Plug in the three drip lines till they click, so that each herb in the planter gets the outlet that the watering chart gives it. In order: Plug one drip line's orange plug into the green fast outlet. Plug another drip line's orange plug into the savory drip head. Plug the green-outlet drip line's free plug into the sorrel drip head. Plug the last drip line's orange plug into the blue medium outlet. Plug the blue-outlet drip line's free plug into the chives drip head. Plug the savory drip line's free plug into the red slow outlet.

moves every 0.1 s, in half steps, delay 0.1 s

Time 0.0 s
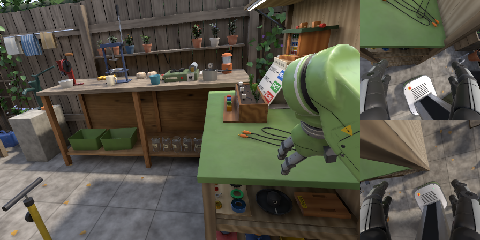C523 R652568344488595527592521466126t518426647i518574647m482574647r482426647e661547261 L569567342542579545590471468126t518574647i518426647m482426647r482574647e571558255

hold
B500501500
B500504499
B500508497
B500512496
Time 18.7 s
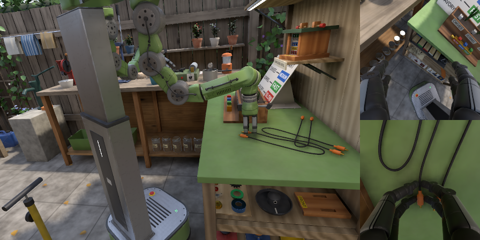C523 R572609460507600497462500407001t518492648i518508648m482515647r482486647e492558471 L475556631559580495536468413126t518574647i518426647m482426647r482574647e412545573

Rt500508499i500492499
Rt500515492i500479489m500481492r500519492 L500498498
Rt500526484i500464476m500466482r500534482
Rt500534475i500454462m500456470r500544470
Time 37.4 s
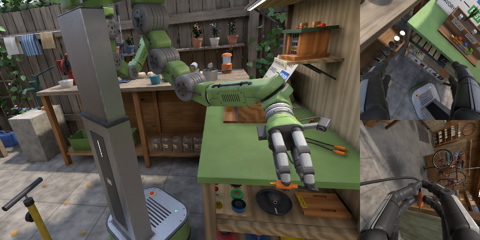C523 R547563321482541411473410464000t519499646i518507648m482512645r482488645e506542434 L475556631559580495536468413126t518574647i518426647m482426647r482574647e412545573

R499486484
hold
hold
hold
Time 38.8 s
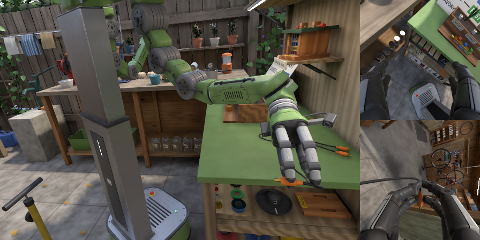C523 R547562326480540410471410467000t519499646i518507648m482512645r482488645e506543437 L475556630559580495536468412126t518574647i518426647m482426647r482574647e412545573

R506502607486512489500
R506504617485510485500
R508502618485508483500
R506504617483508482500
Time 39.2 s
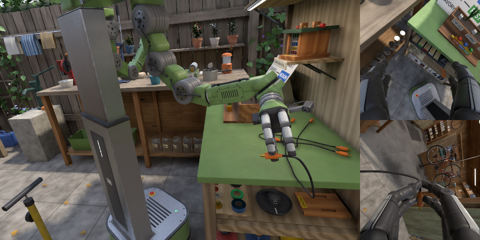C523 R549563350478533408460411478000t519499646i518508648m482512645r482488645e500552452 L475556631559580495536468413126t518574647i518426647m482426647r482574647e412546574

R504504617483508482500
R504504615483506482500
R506504615485504483500
R508504618485504483500
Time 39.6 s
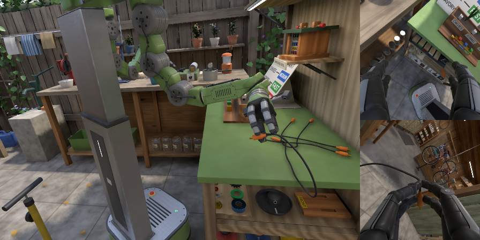C523 R551564375479525405448415489000t519499646i518508648m482511645r482488645e493557464 L475556631559580495536468412126t518574647i518426647m482426647r482574647e412546574

R506504617485504483500
R504504617485502485500
R504504617485500485500
R506504615485498485500
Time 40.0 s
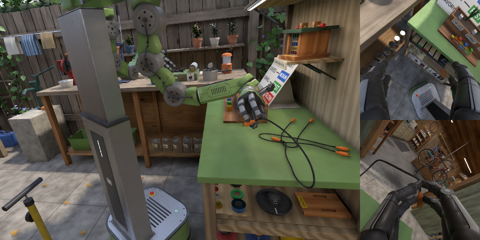C523 R552564404482516403437422499000t519499646i518508648m482511645r482488645e487559471 L475556631559580495536468413126t518574647i518426647m482426647r482574647e412546574

R506504615487496485500
R504502617489494484500
R502502616491492484500
R502502616491488484500
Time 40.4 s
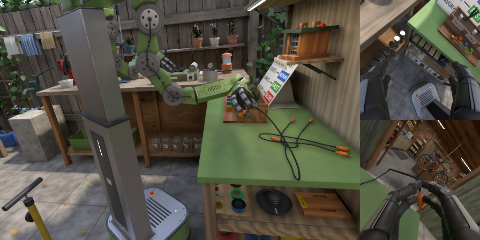C523 R553565426489510401429429501000t519499646i518508648m482511645r482488645e484560476 L475556631559580495536468413126t518574647i518426647m482426647r482574647e412546574

R504502617493484484500
R502502616495482485500
R502502616497478483500
R502502615500474482500
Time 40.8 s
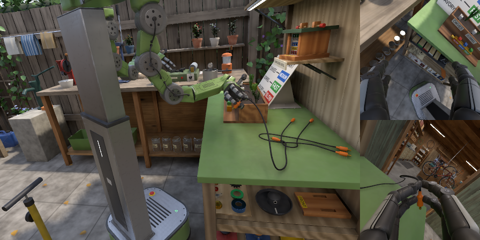C523 R555565454507506400421440491000t519499646i518508648m482511645r482488645e483560479 L475556631559580495536468413126t518574647i518426647m482426647r482574647e412546573

R500502614501472482500
R500502614503468482500
R502502616505464483500
R502502616508462481500
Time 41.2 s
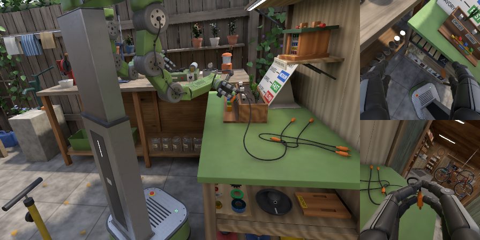C523 R556566476529507404418449472000t519499646i518508648m482511645r482488645e481559484 L475556631559580495536468413126t518574647i518426647m482426647r482574647e412546573

R504502615510460480500t500524483i500461472m500465479r500535479
R505506613512456480500t500518488i500470480m500473486r500528486
R507508613512452480500t500511493i500479488m500482492r500519492
R507510609514450478500t500504497i500489494m500491497r500509497
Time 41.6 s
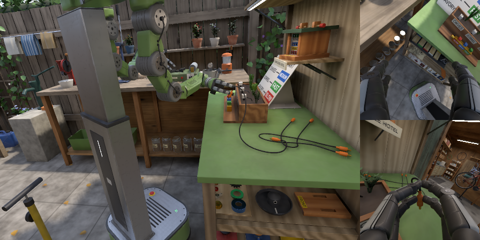C523 R558567501558507419425464444000t519498646i518508648m482512646r482487646e479560487 L475556631559580495536468413126t518574647i518426647m482426647r482574647e412546573

R508512605516450479500t500500498i500494497m500496499r500505498
R509514600518448479500i500495497m500495499r500506498
R510518594520448479500
R510524583520450481500
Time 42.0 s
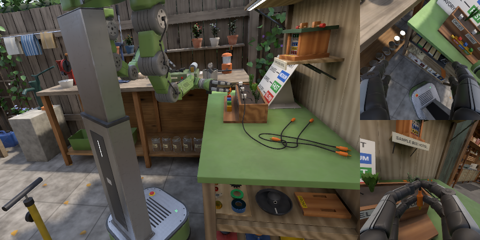C523 R561571526586504449450486415000t519495645i518508647m482511646r482488646e477562488 L475556631559580495536468413126t518574647i518426647m482426647r482574647e412546573

R508528573520454483500t500502499
R506534554515464487500t500500499
R504536533510476492500i500496498
R501524516t500497501i500501501m500498502r500501502
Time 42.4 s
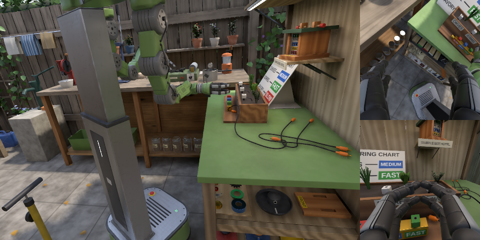C523 R562578537595500469469498405000t519494645i518507646m482507645r482492645e475563486 L475556631559580495536468413126t518574647i518426647m482426647r482574647e412546573

Rt500497501
Rm500497501r500502501
Ri500499500r500504500
Rt500501501i500498500
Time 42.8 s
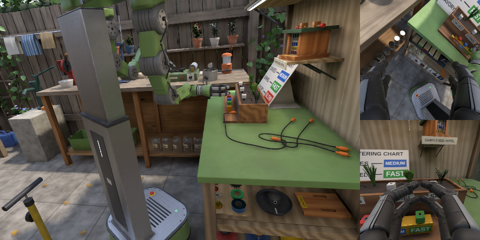C523 R562579537595500470470498405001t519491646i518508647m482506647r482492647e475563486 L475556631559580495536468413126t518574647i518426647m482426647r482574647e412546573

hold
R501500496t500508495i500484491m500481491r500518491
R503498496t500520487i500468478m500466478r500533478
Rt500523485i500465475m500463473r500537474
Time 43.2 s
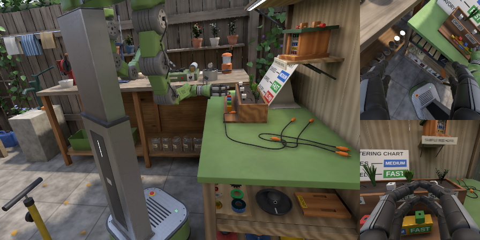C523 R563579537595500470470498405000t519494645i518504645m482505647r482495647e475563486 L475556631559580495536468413126t518574647i518426647m482426647r482574647e412546573

Rt500515491i500475485m500472482r500528482
Rt500508496i500485492m500482490r500518490
Rt500501499i500495498m500492496r500508496
R496496497t500499499i500498498m500495496r500505496
R494488499t500493500i500507500m500504498r500496498
R488474500t500487501i500517502m500514500r500487500
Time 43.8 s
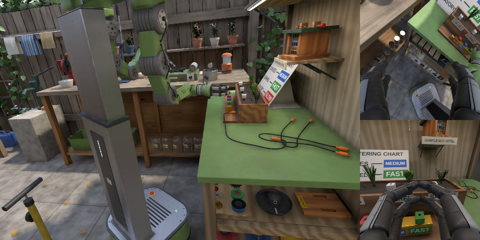C523 R562577537595500470470498405003t519488645i518507645m482507645r482492645e475563485 L475556631559580495536468413126t518574647i518426647m482426647r482574647e412546573

R481458502t500487502i500518502m500517501r500484501
R481446494m500513501
R487436475t500498500i500505500r500494500
R495428454i500501500m500501500r500499500
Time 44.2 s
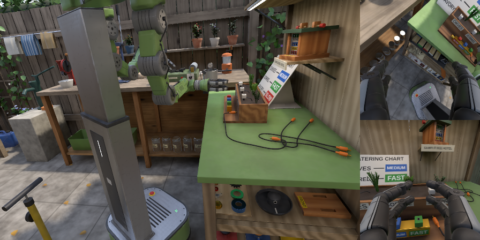C523 R558565535595500470470498405028t519478646i518522647m482522646r482478646e473563482 L475556631559580495536468413126t518574647i518426647m482426647r482574647e412546573

R502420435t500501500
R506418426500500498500i500499500m500499500
R506422426r500501500
R504434438t500501500i500499500m500499500
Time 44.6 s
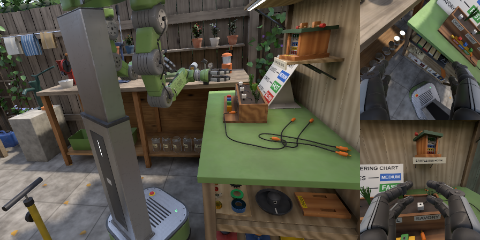C523 R560548520596500471471498404027t519479646i518521647m482521646r482479646e469561470 L475556631559580495536468413126t518574647i518426647m482426647r482574647e412546574

R503452456
R501472474t500501500i500499500m500499500r500501500
hold
hold
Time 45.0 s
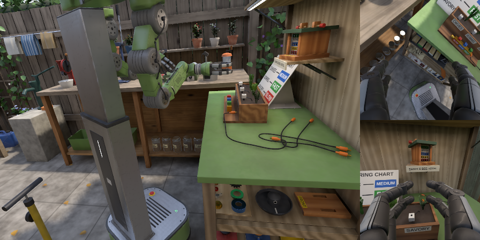C523 R560543515595500470470498405025t519480646i518521647m482520646r482479646e467560466 L475556631559580495536468413126t518574647i518426647m482426647r482574647e412546574

hold
hold
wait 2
R500498498
R503494496496500499500
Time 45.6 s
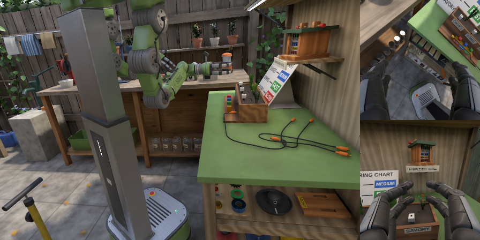C523 R560543515595500470470498405025t519480646i518520647m482520646r482480646e467560467 L475556631559580495536468413126t518574647i518426647m482426647r482574647e412546574

R507490497492498498500
R509484496489496496500
R511480494483496495500
R513476494479494494500
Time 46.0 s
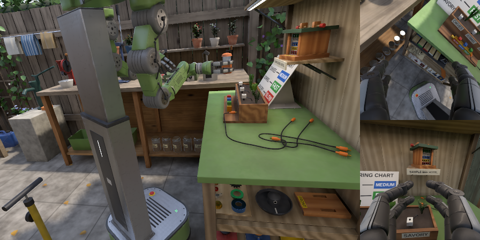C523 R563539515596494473472488405025t519480646i518520647m482520646r482480646e467560466 L475556631559580495536468413126t518574647i518426647m482426647r482574647e412546574

R516472493475494493500
R517468495471494492500
R519466498467492492500
R519464498461490490500e487504491
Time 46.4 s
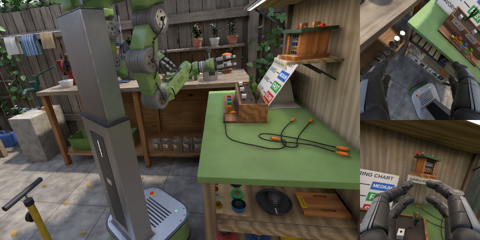C523 R566533515597485479475471407025t519480646i518520647m482520646r482480646e465560465 L475556631559580495536468413126t518574647i518426647m482426647r482574647e412546574

R516464499457490490500e485506491 Le502500502
R516466501455490489500
R513464505452490487500
R511468506450488486500
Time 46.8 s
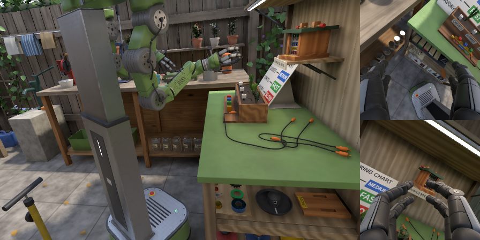C523 R570525516596472493478443421025t519480646i518520647m482520646r482480646e461560463 L475556631559580495536468413126t518574647i518426647m482426647r482574647e412546574

R508470510446488485500
R506476511443488487500
R501482515442488485500
R499488518442486485500
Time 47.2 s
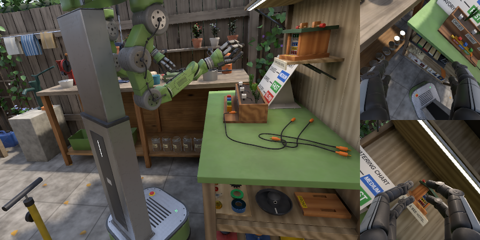C523 R572519519592464515476418448025t519480646i518520647m482520646r482480646e456558462 L475556631559580495536468413126t518574647i518426647m482426647r482574647e412546574

R496494520440484484500
R494500519440484484500
R492508521442484483500
R492512521444482483500e490508518
